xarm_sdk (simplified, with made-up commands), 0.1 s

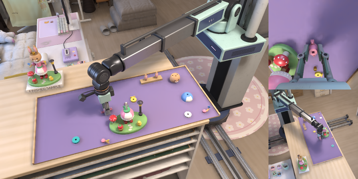R 846 359 867, 0 0 -100, 9 -100 0, 26. Base. Camera 879 1042 1669, -17 -68 -71, -96 29 -4
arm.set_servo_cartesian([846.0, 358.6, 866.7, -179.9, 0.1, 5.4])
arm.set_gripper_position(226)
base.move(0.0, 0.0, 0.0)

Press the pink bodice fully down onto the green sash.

arm.set_servo_cartesian([843.9, 361.0, 895.3, -179.9, 0.1, 10.1])
arm.set_gripper_position(1)
